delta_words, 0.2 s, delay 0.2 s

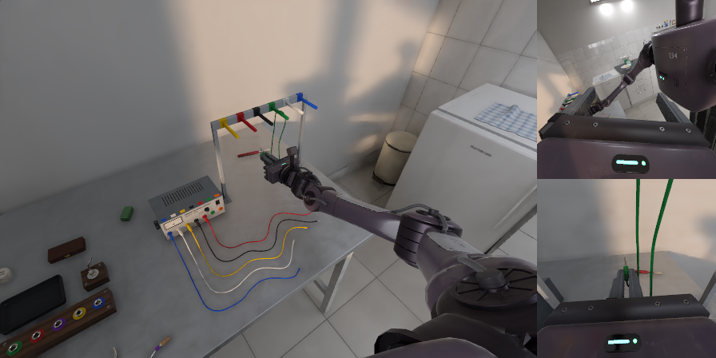R -10 571 711, -56 14 81, 82 0 57, 7. L -281 195 76, 96 7 28, 24 36 -90, 110. Camera 686, 0 69 73, 100 0 0

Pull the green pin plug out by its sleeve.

R right 4 down 5 near 8 tipnear 2 tipright 1 close 7 L right 0
